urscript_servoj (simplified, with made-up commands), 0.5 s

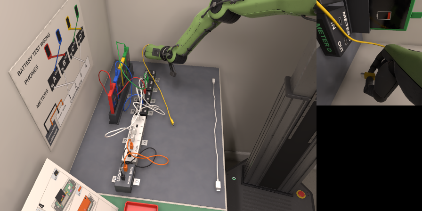R joints -56 47 46 -46 91, -265 -710 71, -81 -17 -56, 14 -99 10, 0, tips 17 36 106, 19 55 109, 7 45 63, -10 43 56. Torso joints 852. Base. Camera 749 -414 824, -66 -18 -73, -26 96 0
servoj([-0.9847, 0.8134, 0.8094, -0.7982, 1.5858])
rq_move(255)
set_thumb([0.017, 0.036, 0.106])
set_index([0.019, 0.055, 0.109])
set_middle([0.007, 0.045, 0.063])
set_ring([-0.010, 0.043, 0.056])
set_torso([0.852])
set_base([0.000, 0.000, 0.0000])

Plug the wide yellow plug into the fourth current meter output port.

servoj([-0.9452, 0.8566, 0.9650, -0.9672, 1.5526])
set_thumb([0.021, 0.056, 0.093])
set_index([0.023, 0.036, 0.094])
set_middle([0.007, 0.044, 0.063])
set_base([0.000, 0.000, 0.0004])
